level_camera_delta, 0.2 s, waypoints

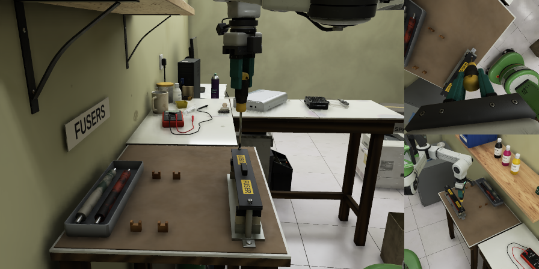R 100 136 855, 0 100 0, 72 0 69, 31. Base. Camera 398, 0 31 95, 100 0 0

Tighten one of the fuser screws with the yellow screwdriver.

R500500500500500500491 B500500500
